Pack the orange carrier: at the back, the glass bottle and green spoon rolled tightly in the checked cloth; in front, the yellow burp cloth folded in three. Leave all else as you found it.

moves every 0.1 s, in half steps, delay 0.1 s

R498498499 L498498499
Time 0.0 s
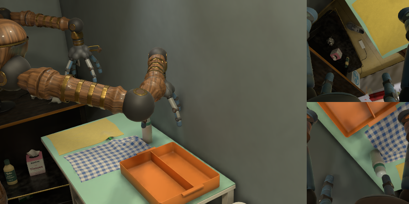C524 R497677608500600500433500574196t500390679i609500679m500609679r391500679e479616505 L391657712500600500567500426196t500610679i610500679m500390679r390500679e289572729

B498499494
B492495479
L498498496 B486491462
B481488451
B480487448
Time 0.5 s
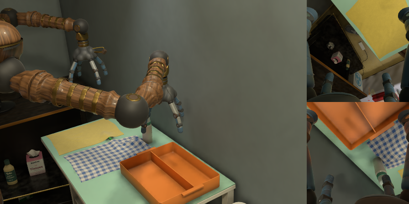C524 R499677589500600499439501579196t500390679i609500679m500609679r391500679e474616492 L402657702500600499561499421196t500610679i610500679m500390679r390500679e298572727

B482488454
B488492468
B495497486
hold
hold
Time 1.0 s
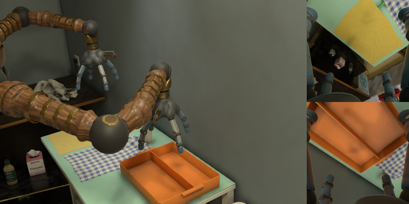C524 R499677558500600501449499586196t500390679i609500679m500609679r391500679e461616462 L416657682500600501551501414196t500610679i610500679m500390679r390500679e319572719

hold
hold
hold
hold
hold
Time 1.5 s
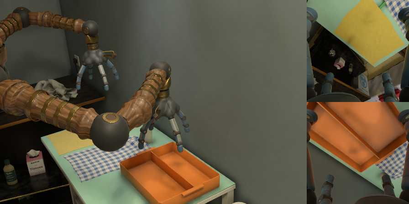C524 R499677559500600500449500586196t500390679i609500679m500609679r391500679e461616462 L416657682500600500551500414196t500610679i610500679m500390679r390500679e319572719

hold
R497496501 L497498501
R496488498e502490505 L496488498e505494498
R496474498e502476505 L496474498e505478498
R498460499e503464506 L498460499e507466499
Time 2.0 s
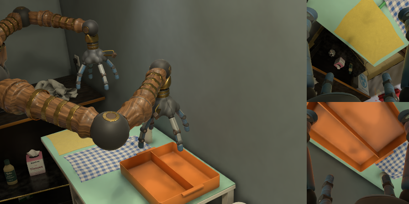C524 R499675559500600500449500586196t500390679i609500679m500609679r391500679e461615462 L416655683500600500551500414196t500610679i610500679m500390679r390500679e318571719

R498448499e503458506 L498448499e505460498
R498448499e503458506 L498450499e505460498
R498456499e503460506 L497456501e505464498
R497464501e503466506 L497464501e507470499
R497468501e502468508 L498468499e507472499
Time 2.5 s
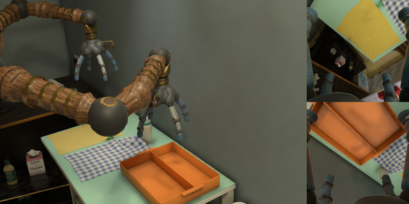C524 R499663559500600500449500586196t500390679i609500679m500609679r391500679e461604462 L416643683500600500551500414196t500610679i610500679m500390679r390500679e318560719

R498466499e501466507 L496466498e507470499
R498458499e502460505 L496458498e507462499
R498456499e502460505 L496456498e507462499
R496462498e502462505 L498464499e507466499
R498476499e501470507 L498476499e509474500
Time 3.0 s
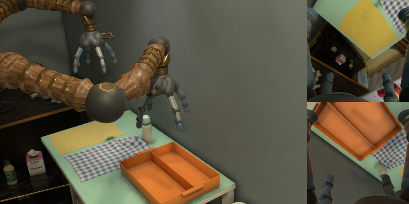C524 R499653559500600500449500586196t500390679i609500679m500609679r391500679e461594462 L416633683500600500551500414196t500610679i610500679m500390679r390500679e318549719

hold
R497498501
hold
hold
hold
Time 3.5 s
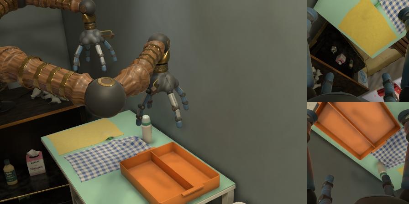C524 R499651559500600500449500586196t500390679i609500679m500609679r391500679e461590462 L416631683500600500551500414196t500610679i610500679m500390679r390500679e319546719

Ri501500500r499500500
Ri508500497r492500497
Ri521500490r479500490
Ri524500487r476500487
Ri522500487r478500487
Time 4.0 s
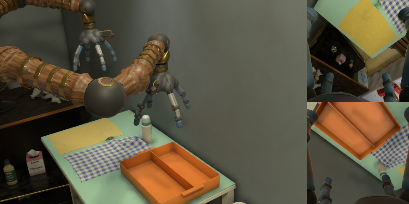C524 R499651559500600500449500586196t500390679i624500673m500609679r376500673e461590462 L416631683500600500551500414196t500610679i610500679m500390679r390500679e318546719

Ri516500489r484500489
Ri511500491r489500491
hold
hold
R471506525500516500500t500504500m500496500 L491508516503518490500t500496500i496500500m500504500r504500500
R443512551500532500500t500509500m500491500 L484516530506534481500t500490500i490500500m500509500r510500500
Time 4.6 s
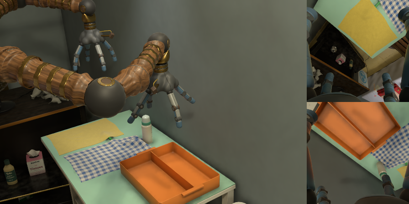C524 R499651559500600500449500586196t500390679i644500660m500609679r357500660e461590462 L416631683500600500551500414196t500610679i610500679m500390679r390500679e318546719

R430514562500536500500t500512500m500489500 L478520536507540479500t500488500i488500500m500512500r512500500
R428512561500536500500t500510500m500489500e511524547 L479518539507540479500t500491500i489500500m500511500r511500500e432526508
R431514560500536500500t500507500m500489500 L481518535507540479500t500494500i489500500m500511500r511500500e431530506
R434516558500536500500t500505500m500489500 L484518534508540477500t500495500i489500500m500511500r511500500e423534504
R434516558500536500500t500505500m500489500e508526557 L485520533506540476500t500495500i489500500m500511500r511500500e425540500
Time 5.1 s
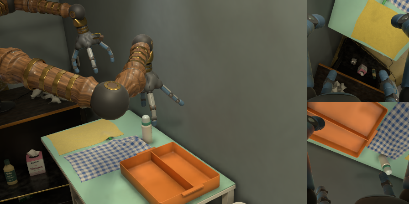C524 R483655575500600500480500598169t500405679i643500660m500593679r357500660e463597473 L412636692519598503517500401169t500595679i593500679m500407679r407500679e300553721

R434516558500536500500t500506500m500489500e516496554 L484522534505540478500t500493500i490500500m500510500r510500500e427544497
R434514559502534501500t500507500m500489500e515492556 L485520533507540479500t500492500i496500500m500504500r504500500
R436514559502534501500t500508500m500489500e508512561 L486524534508540477500t500491500i497500500m500503500r503500500
R438516560502536501500t500508500m500489500e501528569 L488528530507540479500t500501500i496500500m500504500r504500500
R439518562500536500500t500508500m500489500e499530572 L491528529507538479500t500494500i483500499m500517499r517500499
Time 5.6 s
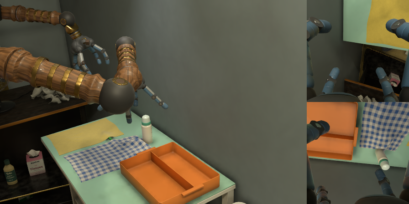C524 R465660591500600500514500599141t500416679i643500660m500576679r357500660e466600487 L409642702539592497479506403146t500584679i581500679m500418679r419500679e279564720

R444520565500536500500t500508500m500488500e496530575 L495530527505538478500t500498500i499500500m500501500r501500500
R448520567502536501500t500508500m500488500e493528576 L498534524506540476500t500493500i497500500m500504500r503500500
R451520569502536501500t500508500m500488500 L500536521508540477500t500499500i508500500m500492500r492500500
R454522568502536501500t500510500m500487500 L502536517507540479500
R456522569503534499500t500512499m500487499 L506536515507540479500
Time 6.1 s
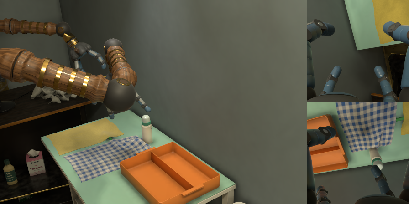C524 R450665610500600499548501588110t500429679i643500660m500558679r357500660e464608508 L409652709554583485446520418134t500578679i575500679m500425679r425500679e267579716

R456522569501534498500t500512500m500487494e482520579 L509538512508540477500
R455524571501536498500t500512500m500487489e479518580 L510538510508540477500
R457524570503536499500t500512500m500489487e474520577 L509538509507540479500
R457532566502536501500t500512497m500489490e469524570 L510538507507540479500
R462542561503534499500t500512492m500489495e467526564 L512540507508540477500
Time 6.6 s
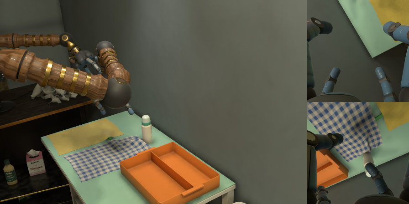C524 R438672631500600499575501566069t500448679i643500660m500537668r357500660e459614530 L412662713561572467425537445139t500579679i579500679m500421679r421500679e268599711

R466556554503522499500t500510490m500490498e468526555 L514540508510540478500
R473566545503510499500t500511488e467526544 L512536507508536481500
R482574533503504499500t500512491m500496499e469526531 L508520502504522489500
R486582526t500509495e471528525
R489582521t500506499e471528523 L497496496
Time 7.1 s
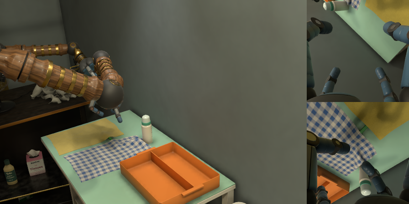C524 R430689645500600498586501550037t500468664i643500660m500525663r357500660e450621543 L415672715559564451420554474139t500579679i579500679m500421679r421500679e277613707

R490576518t500504500e473524520
R494548511t500496502m500499500
Rt500499498i501500499m500494496r499500499
Rt500503499i503500497m500501500r497500497
Rm500502501
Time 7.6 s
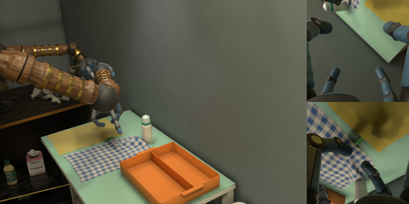C524 R428704650500600499586501551032t500471663i643500660m500522662r357500660e444626547 L414672715559564451420554474139t500579679i579500679m500421679r421500679e277613707

Ri504500496m500503502r496500496
Ri504500496r496500496
R500498496
R501496494i503500497r497500497 L498496495
hold
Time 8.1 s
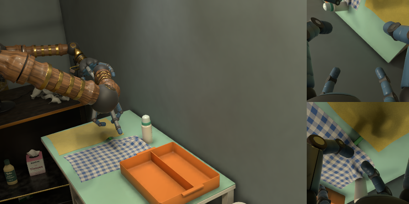C524 R428704650500600500586500551028t500476662i643500660m500524663r357500660e445626547 L414672715559564451420554474139t500579679i579500679m500421679r421500679e277613708

L500496496
Ri503500497r497500497
hold
R496518498
R496552500i503500497r497500497
R496578500e475524512
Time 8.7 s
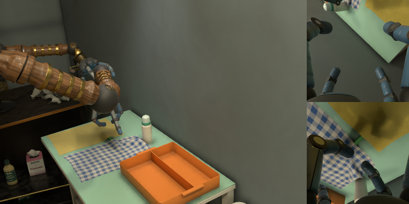C524 R428705650500600500586500551028t500476662i641500662m500524663r359500662e444627547 L415671714559564451420554474139t500579679i579500679m500421679r421500679e277613708

R496584500i503500497r497500497e474522513
R496570498i503500497r497500497e478520511
R497546496i503500497r497500497
R497532496i503500497r497500497
R499526497r496500496
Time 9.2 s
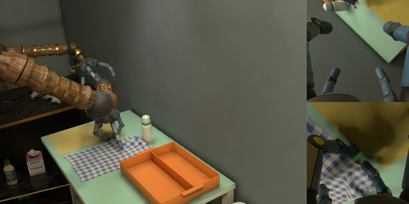C524 R427725650500600499586501551028t500476662i638500664m500524663r362500664e439632548 L415671714559564451420554474139t500579679i579500679m500421679r421500679e277613708

R499520497i505500496
Ri506500495r494500495
Rt500502500i509500492m500497500r491500492
Rt500504500i506500494m500495500r492500493
Rt500504500
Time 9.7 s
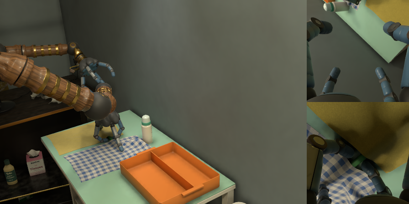C524 R427728650500600500586500551027t500476662i641500662m500523663r360500663e437634549 L414671714559564451420554474139t500579679i579500679m500421679r421500679e277613708

Rt500504501m500496501r496500496
Rt500504501m500496501
Rt500504501m500496501
Rt500505500m500495500
Rt500505500m500495500
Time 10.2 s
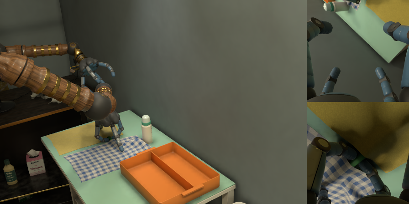C524 R427728650500600500586500551015t500483663i641500662m500517663r359500662e437634549 L414671714559564451420554474139t500579679i579500679m500421679r421500679e277613708

Rt500501500m500499500
Rt500502499i504500497m500496498r496500497
Rt500504497i499500500m500494496r501500500
Ri496500503r505500504
Ri492500506r508500506
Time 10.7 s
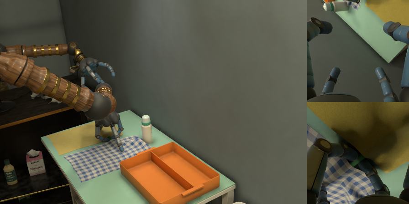C524 R427728650500600500586500551010t500486662i641500662m500515662r359500662e437634549 L415671714559564451420554474139t500579679i579500679m500421679r421500679e277613708

Rt500503498i492500506r508500506
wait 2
R499496497
R499490497500504500500
R502490496500526500500i492500506r508500506
R504492497500548500500i492500505r508500505e491506504
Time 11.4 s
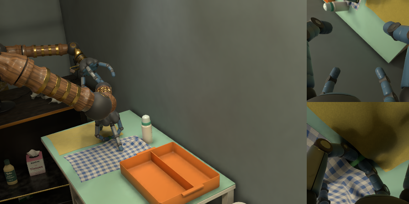C524 R427727650500600500588500548010t500486662i635500666m500515662r366500667e437634548 L415671714559564451420554474139t500579679i579500679m500421679r421500679e277613708

R503494499500556500500i492500505r507500505e488508505
R503496499500558500500i492501505
R503498499500560500500i492501505r504500502
R503500499500560500500r501499500e483512507
R504500500499560497500
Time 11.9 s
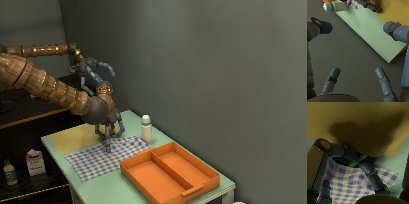C524 R428726651499600500600501496010t500486662i626498672m500515662r373501672e434638547 L414671714559564451420554474139t500579679i579500679m500421679r421500679e277613708

R504500500498560499500i496502502r504499502
R505500498498560499500
R506500497498560499500r505500502e486510508
R504500497498560499500
R504500500498560499500
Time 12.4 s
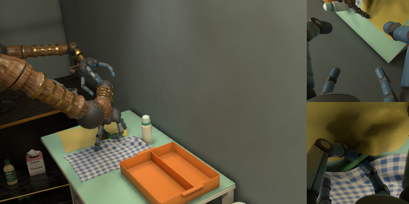C524 R429725651500600500583500444010t500486662i624498673m500515662r377501673e430642547 L415671714559564451420554474139t500579679i579500679m500421679r421500679e277613708

R503500499500560500500e483508511
R503496499500556500500
R504480500500534500500
R503464499500512500500
R499440497
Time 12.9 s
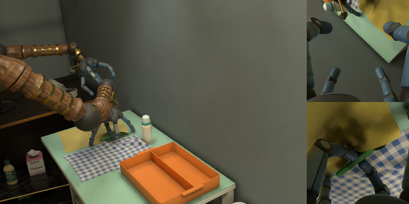C524 R431723652499600500551500414010t500486662i622500674m500515662r378500674e426644548 L415671714559564451420554474139t500579679i579500679m500421679r421500679e277613708

R496430495e520484504
R497452496
R499482497
hold
hold
